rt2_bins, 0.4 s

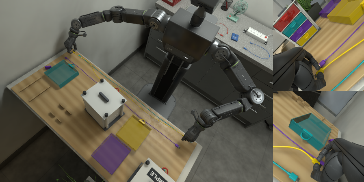R 409 -663 60, 4 11 -99, 100 -5 3, 2, tips 15 28 91, 15 47 92, 5 38 52, -9 35 47, -18 36 42. L 494 299 56, 5 -1 -100, -98 18 -5, 1, tips 15 -29 91, 15 -48 92, 5 -38 53, -9 -35 47, -18 -35 43. Base. Camera 945 84 1010, -49 -17 -85, -53 83 14

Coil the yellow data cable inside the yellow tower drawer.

0 127 127 128 128 128 128 255 128 128 128 128 128 128 128 128 128 128 128 128 128 128 128 128 128 128 128 128 128 255 128 128 128 128 128 128 128 128 128 128 128 128 128 128 128 128 128 128
